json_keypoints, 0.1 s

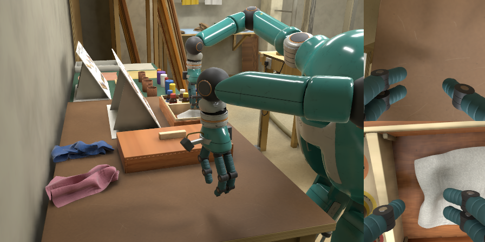R 367 -473 73, 0 -1 -100, 4 100 -1, 42, tips 0 -31 145, 12 29 146, -12 29 146. L 518 188 87, -5 2 -100, 20 -98 -3, 40, tips 0 29 145, 12 -28 146, -12 -28 146. Base. Camera 784 855 502, -25 -91 -34, -96 27 0
{"right": {"points": [367.3, -472.6, 192.9, 365.9, -504.5, 73.1, 368.6, -442.2, 72.7], "thumb": [0.0, -30.5, 145.1], "index": [11.5, 29.1, 146.1], "middle": [-11.5, 29.0, 146.5]}, "left": {"points": [523.8, 185.0, 206.9, 524.1, 158.2, 86.2, 512.2, 216.8, 88.0], "thumb": [0.0, 29.2, 145.3], "index": [11.5, -27.6, 146.5], "middle": [-11.5, -27.7, 146.4]}, "base": [0.0, 0.0, 0.000]}

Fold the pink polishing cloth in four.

{"right": {"points": [367.7, -476.0, 214.2, 366.3, -508.3, 94.4, 369.0, -445.4, 94.0], "thumb": [0.0, -30.6, 145.1], "index": [11.5, 29.2, 146.2], "middle": [-11.5, 29.2, 146.5]}, "left": {"points": [523.7, 185.0, 207.0, 524.0, 158.4, 86.3, 512.2, 216.7, 88.0], "thumb": [0.0, 29.1, 145.3], "index": [11.5, -27.5, 146.5], "middle": [-11.5, -27.5, 146.4]}, "base": [0.2, -0.1, 0.000]}
